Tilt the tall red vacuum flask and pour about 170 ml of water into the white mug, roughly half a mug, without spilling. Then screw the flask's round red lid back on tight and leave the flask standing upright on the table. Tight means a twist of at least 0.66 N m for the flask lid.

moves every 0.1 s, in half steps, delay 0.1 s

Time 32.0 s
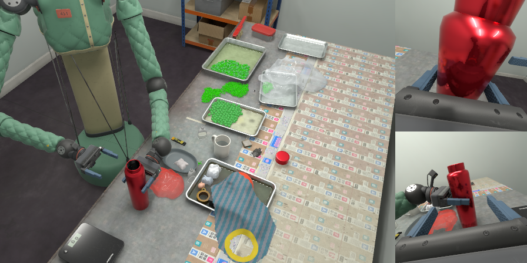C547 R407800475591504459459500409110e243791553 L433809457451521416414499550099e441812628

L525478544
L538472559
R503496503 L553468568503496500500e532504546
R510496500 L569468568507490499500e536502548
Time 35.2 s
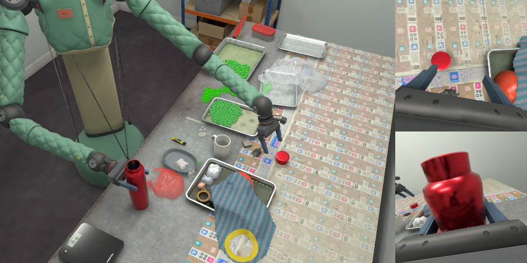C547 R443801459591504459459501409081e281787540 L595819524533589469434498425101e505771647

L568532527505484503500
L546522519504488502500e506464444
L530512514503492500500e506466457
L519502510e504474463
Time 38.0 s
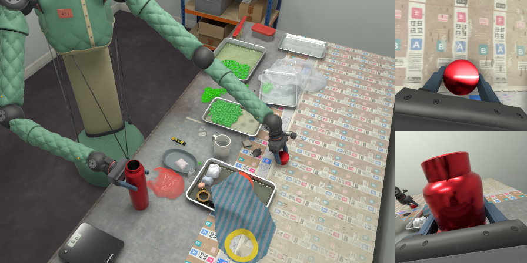C547 R443801459591504459459501409081e281787540 L607847528534591475441500419066e504766633

hold
hold
L495488504
L494480502
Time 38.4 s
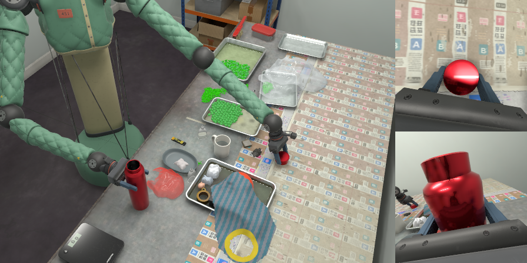C547 R443801459591504459459501409081e281787540 L607847528534591475441500419066e504766633

L487466500
L476450496
L465434492e499504506
L454424488e496506508
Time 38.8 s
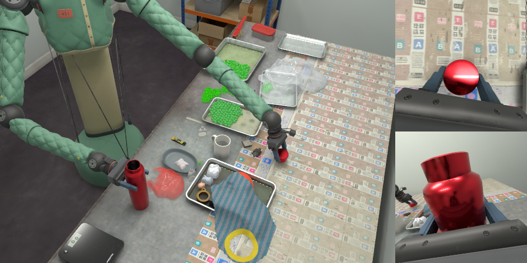C547 R443801459591504459459501409081e281787540 L604840527535590475441500419066e505767638

L439416483
L429418483
L421420479500502500500
L417430478
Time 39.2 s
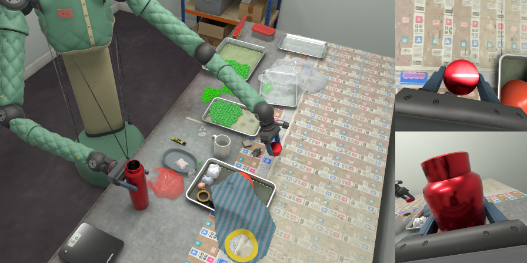C547 R443801459591503459459501409081e281787540 L591823523535590475441500419066e506769646

L409438474498504501500
L403444473
L399446471501504502500e484514480
L398448470501504502500
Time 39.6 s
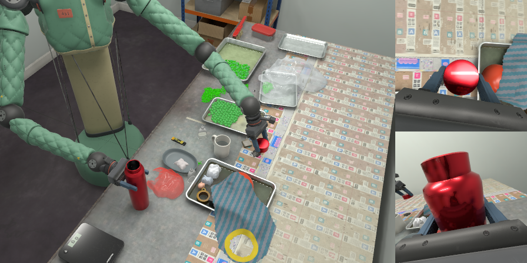C547 R443801459591503459459501409081e281787540 L573811518534590474440500420066e507771650

L399452471500504500500
L396452471500504500500
L399450471500504500500
L401448470500504500500e480510460
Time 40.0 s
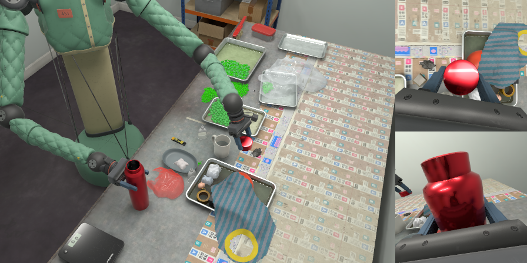C547 R443801459591503459459501409081e281787540 L549800511533590473437500422066e504773648

L399450471500506500500e480506457
L396450471e497486461
L399448471501504502500e503478459
L399448471501504502500e495484453
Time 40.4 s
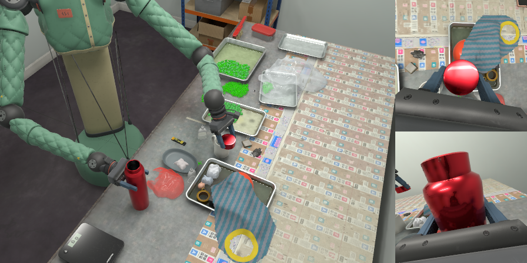C547 R443801459591503459459501409081e281787540 L529791504533590472435500424066e504772643

L396448471498504501500e498476450
L396448471500504500500e501472450
L398448473500506500500e507462448
L399452471e498466444
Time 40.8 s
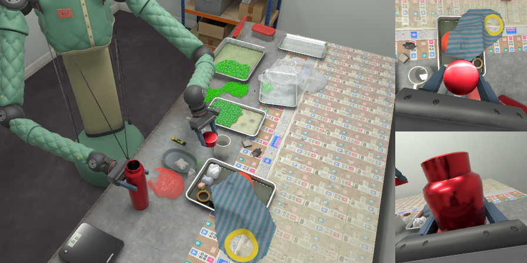C547 R443801459591503459459500409081e281787540 L510782499532590471433500426066e504768637

L402448472498504501500e499458442
L399450471501504502500e492464437
L400450473501504502500e494458435
L396452471500506500500e494450433
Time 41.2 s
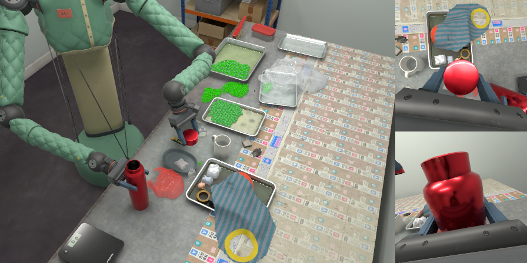C547 R443801459591503459459500409081e281787540 L489773493531591471430500428066e505760627

L396456471e490452434
L396466471500504500500e474472431
L392476469501506502500e471472430
L392486469500506500500e466476430
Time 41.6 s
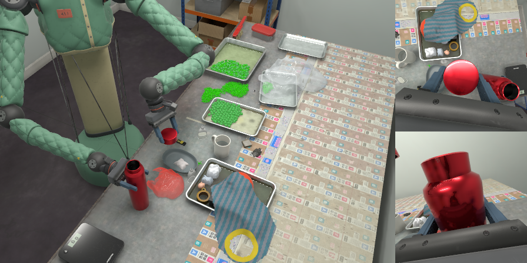C547 R443801459591503459459501409081e281788540 L468765486530590469428500431066e504751615

L392490469498504501500e466474433
L388498470498506501500e461474431
L391498471500506500500
L395500472500506500500
